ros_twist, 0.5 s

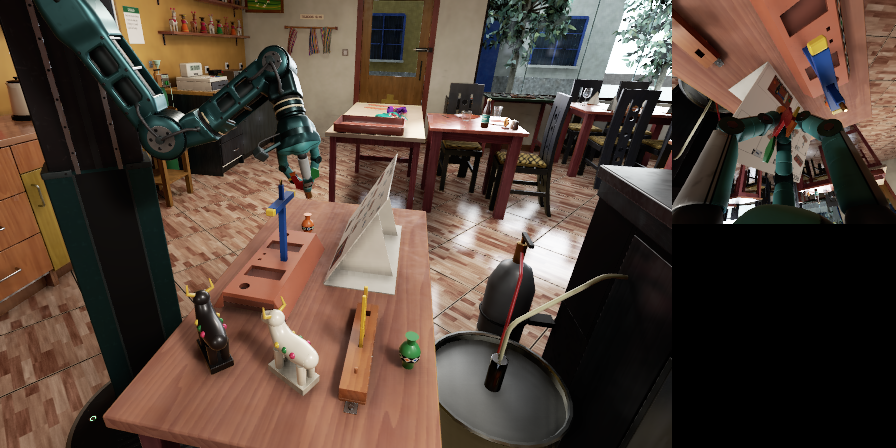R 280 391 280, -15 26 -95, -95 24 22, 2, tips 0 -13 152, 7 4 151, -5 3 151. Base. Camera 980 38 558, -76 48 -44, 52 86 3

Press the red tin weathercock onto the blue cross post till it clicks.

twist: {linear: {x: -0.078, y: -0.018, z: 0.068}, angular: {x: -0.24, y: -0.41, z: 1.13}}
gripper: {position: 0.000}
thumb: {thumb_x: 0.000, thumb_y: 0.000, thumb_z: 0.000}
index: {index_x: 0.000, index_y: 0.000, index_z: 0.000}
middle: {middle_x: 0.000, middle_y: 0.000, middle_z: 0.000}
cmd_vel: {linear: {x: 0.000, y: 0.000}, angular: {z: 0.000}}
